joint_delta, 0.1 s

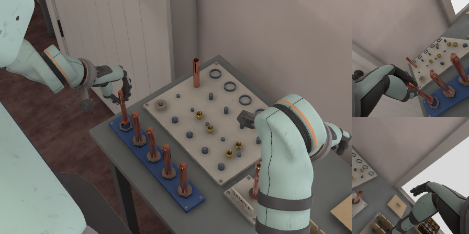R joints 31 13 -18 121 62 -142 85, 449 -130 269, 0 0 -100, 100 0 0, 81, tips 13 -10 103, 18 89 104, 3 90 105. L joints 3 72 -43 128 20 -63 100, 346 311 108, 13 -5 -99, -99 -12 -13, 4, tips 13 -31 104, 21 -47 105, 6 -47 105. Torso joints 377. Base. Camera 2 -404 998, 35 52 -78, 80 -61 -4

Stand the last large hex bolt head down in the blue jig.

R500500500501500499500500t500500500 L499496499496496502499496t501490497i499504499m500504498 B500500500
